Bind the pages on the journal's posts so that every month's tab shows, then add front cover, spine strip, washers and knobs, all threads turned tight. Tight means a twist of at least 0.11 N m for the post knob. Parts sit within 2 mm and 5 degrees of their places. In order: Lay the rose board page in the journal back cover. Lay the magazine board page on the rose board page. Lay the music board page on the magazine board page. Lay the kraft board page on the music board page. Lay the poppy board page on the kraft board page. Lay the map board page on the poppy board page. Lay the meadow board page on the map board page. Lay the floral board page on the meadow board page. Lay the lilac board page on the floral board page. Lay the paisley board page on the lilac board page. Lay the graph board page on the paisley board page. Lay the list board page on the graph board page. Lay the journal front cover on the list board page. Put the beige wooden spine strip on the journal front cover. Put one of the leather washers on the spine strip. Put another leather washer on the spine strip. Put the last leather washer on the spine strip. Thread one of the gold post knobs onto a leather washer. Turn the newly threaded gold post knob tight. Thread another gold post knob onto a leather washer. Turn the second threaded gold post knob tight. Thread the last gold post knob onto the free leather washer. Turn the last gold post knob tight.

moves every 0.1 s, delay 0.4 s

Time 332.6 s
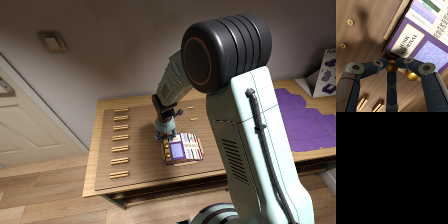C552 R498671346500600500517500401017t500484646i514508646m485508646e523536304 E491552

R500500500500534499500t500511495i488492494m513492493
R500501500500546499500i487493493
R500501500501552500500m513491493
R500500500501555500500
R500500500500556500500
R500501500500557500500
R500501501500556500500
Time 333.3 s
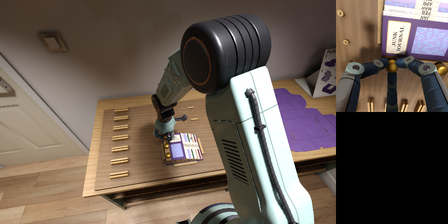C552 R498671346500600500465500406016t500484646i514508646m485509646e522536305 E491552

R500500501500555499500
R500501501500556499500
R500501501501557500500
R500500501501556500500
R500501501500557500500
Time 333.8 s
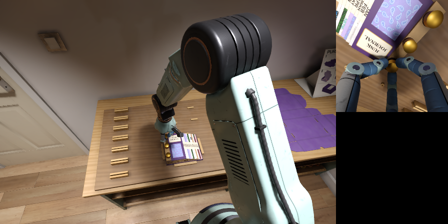C552 R498671346500600500402500483016t500484646i514508646m485509646e523536305 E491552

R500501501500556500500
R501500501501556500500
R501501500501556500500
R501501500500555500500
R501501501500556500500
